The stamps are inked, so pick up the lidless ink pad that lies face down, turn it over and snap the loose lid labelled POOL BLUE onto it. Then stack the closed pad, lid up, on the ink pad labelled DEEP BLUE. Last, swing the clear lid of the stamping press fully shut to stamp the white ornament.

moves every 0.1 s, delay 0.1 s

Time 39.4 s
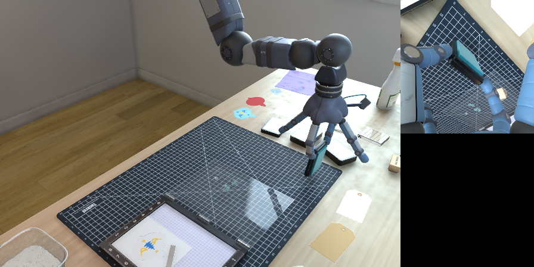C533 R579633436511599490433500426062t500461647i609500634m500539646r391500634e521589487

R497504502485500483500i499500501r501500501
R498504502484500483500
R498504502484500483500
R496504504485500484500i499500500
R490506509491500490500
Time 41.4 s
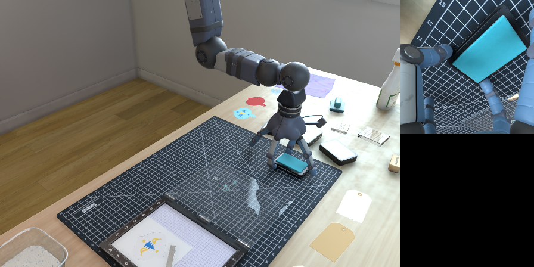C533 R560654453500600500433500426061t500462647i599500641m500539646r401500640e510594497

hold
Rt500503499m500495499
Rt500501500m500498500
Rt500499500m500501500
hold
Rt500499500m500501500
Rt500499500m500501500
Rt500496500m500504500
Rt500491500i505500497m500508500r495500497
Rt500490500i510500493m500510500r490500494
Ri512500491m500510500r489500493
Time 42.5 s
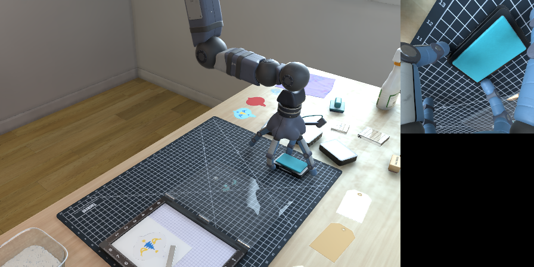C533 R560654453500600500433500426077t500453647i602500638m500546646r396500638e510594497

Rt500499500i511500492r490500493
Ri507500494m500505500r494500495
Rt500502500i504500497
Ri501500499m500501501r497500497
Rm500499501
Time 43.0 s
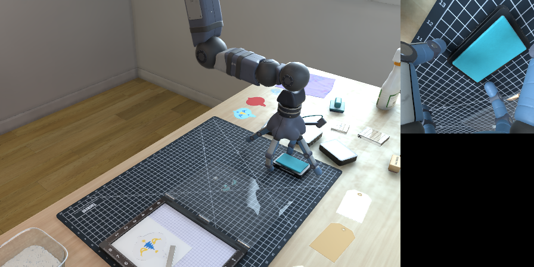C533 R560654453500600500433500426085t500452647i612500631m500552646r387500630e510594497

Rt500508499i501500499m500488499r501500500
Rt500514497i497500502m500478496r503500502
Rt500517496i494500505m500474494r505500504
R500498500t500494501i504500496m500505501r496500497
R500489500500499500500t500489502i508500493m500511503r495500496
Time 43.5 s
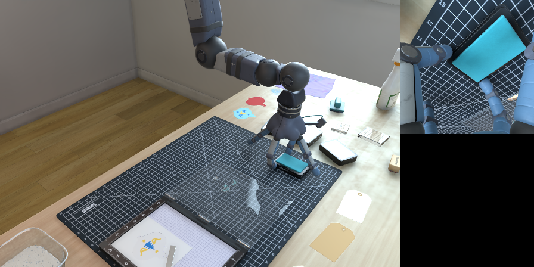C533 R560654453500600500433500426061t500461645i607500635m500538645r394500637e510594497

R500480501500498500500t500488502i508500493m500513503r494500495
R501475508500495500500t500495501i504500496m500506501r496500497
R502475515500491500500t500500499i503500497m500501500r496500496
R502485518501481501500t500502499m500498499
R502495519501472501500i503500498r497500497
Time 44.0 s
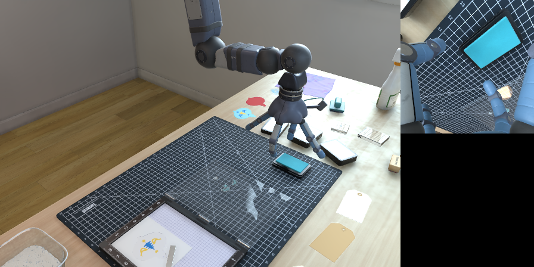C533 R561643458500600500447500415081t500452646i612500632m500549647r388500631e510594499

R502500524500467500500
R502502529500466500500i503500497
R503502531500466500500i502500498
R504501531501466500500i501500499
R503501531501466500500
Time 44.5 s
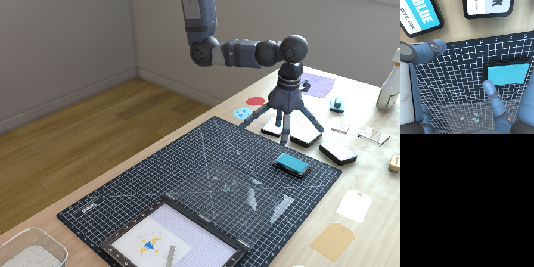C533 R562643473500600500508500400079t500452646i615500629m500547646r386500629e505595505

R503502531500467500500
R503502530500468500500
R503501528501469500500
R503501525501472500500
R502501523501476500500
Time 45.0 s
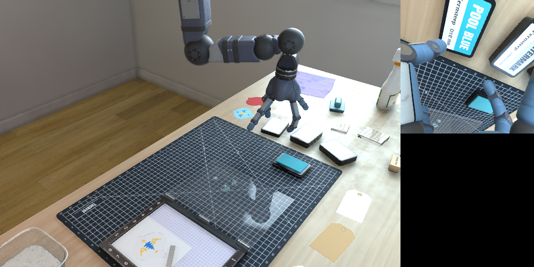C533 R563644489500600499562500422079t500452646i615500629m500547646r386500629e501596508

R502501520501479500500
R502501517500482500500
R502501513500485500500
R501501510501489500500
R501500506501494500500
